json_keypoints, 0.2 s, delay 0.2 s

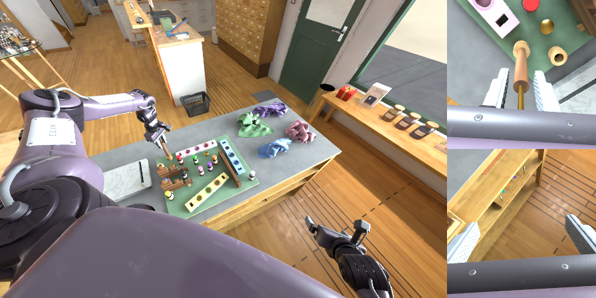R 370 -259 193, 64 0 -77, 1 -100 0, 110. L 460 557 155, 0 0 -100, -100 -7 0, 32. Base. Camera 122 33 791, 55 25 -79, 41 -91 0
{"right": {"points": [292.4, -259.3, 284.9, 369.2, -194.2, 192.7, 370.0, -324.2, 193.3]}, "left": {"points": [459.3, 557.8, 275.2, 434.0, 555.5, 155.1, 485.4, 559.3, 155.3]}, "base": [0.0, 0.0, 0.000]}

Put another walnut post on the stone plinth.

{"right": {"points": [292.5, -259.0, 284.8, 369.2, -193.9, 192.7, 370.0, -323.9, 193.2]}, "left": {"points": [459.3, 557.7, 275.2, 449.3, 556.8, 155.2, 469.2, 558.3, 155.2]}}
